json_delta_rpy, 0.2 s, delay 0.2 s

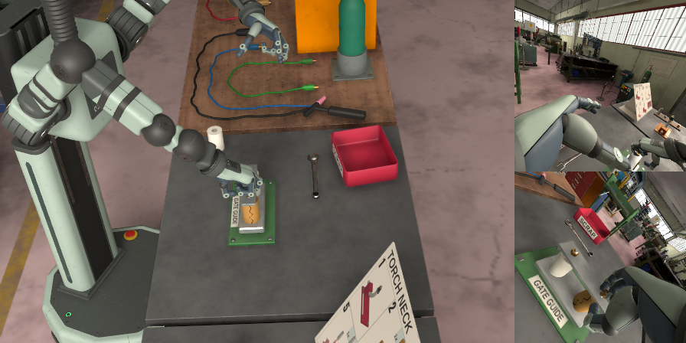R 589 -156 92, -1 1 -100, 85 53 0, 15, tips 14 21 90, 14 62 92, 5 36 62, -8 34 55. L 550 77 318, 11 -90 -43, -99 -12 1, 81, tips 13 11 103, 20 -89 104, 5 -89 105, -9 -33 56. Base. Camera 1236 -1261 1247, -36 67 -65, 91 41 -8

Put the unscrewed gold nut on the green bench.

{"right": {"position": {"x": 12.5, "y": -6.4, "z": -1.0}, "grip": 0.16}, "left": {"position": {"x": 0.9, "y": -0.2, "z": -0.4}}}
